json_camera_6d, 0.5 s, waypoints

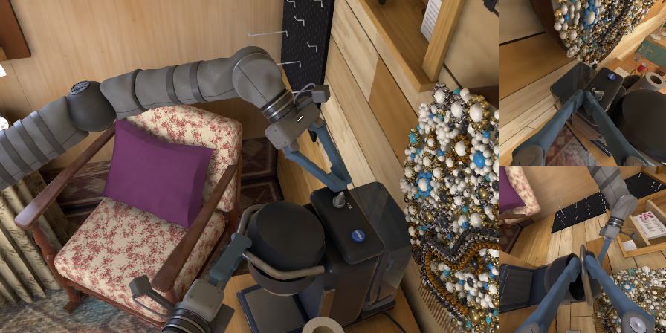R -19 133 833, 39 -56 73, 24 -71 -67, 12. L 165 29 924, 63 76 13, -62 60 -50, 0. Camera 1038, 0 -66 -75
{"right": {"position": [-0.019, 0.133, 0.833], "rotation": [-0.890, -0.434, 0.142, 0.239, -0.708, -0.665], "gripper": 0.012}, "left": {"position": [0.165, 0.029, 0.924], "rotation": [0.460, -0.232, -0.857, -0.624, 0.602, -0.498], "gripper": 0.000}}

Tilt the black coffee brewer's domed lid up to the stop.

{"right": {"position": [0.012, 0.080, 0.790], "rotation": [-0.801, -0.598, 0.014, 0.517, -0.704, -0.488], "gripper": 0.000}, "left": {"position": [0.164, 0.044, 0.942], "rotation": [0.489, -0.216, -0.845, -0.623, 0.591, -0.512], "gripper": 0.000}}
